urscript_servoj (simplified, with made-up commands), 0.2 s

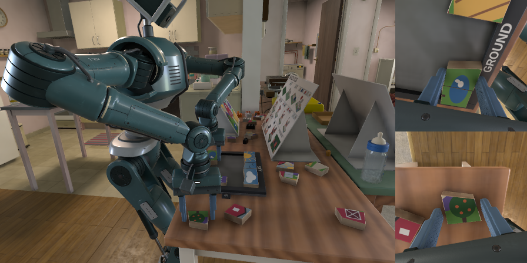R joints 63 99 -99 129 -110 61 -64, 242 -404 26, 0 0 -100, -99 -16 0, 60. L joints 85 -15 -113 97 -93 83 18, 252 -78 33, 3 26 -97, -100 9 0, 48. Torso joints 401. Base. Camera 319 -878 405, -13 94 -32, 99 13 -5
right: servoj([1.1052, 1.7339, -1.7237, 2.2580, -1.9273, 1.0614, -1.1243])
right: rq_move(116)
left: servoj([1.4858, -0.2590, -1.9719, 1.6914, -1.6227, 1.4557, 0.3100])
left: rq_move(144)
set_torso([0.401])
set_base([0.000, 0.000, 0.0000])

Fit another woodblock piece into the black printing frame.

right: rq_move(146)
left: servoj([1.4828, -0.2539, -1.9684, 1.6873, -1.6156, 1.4547, 0.2978])
left: rq_move(128)
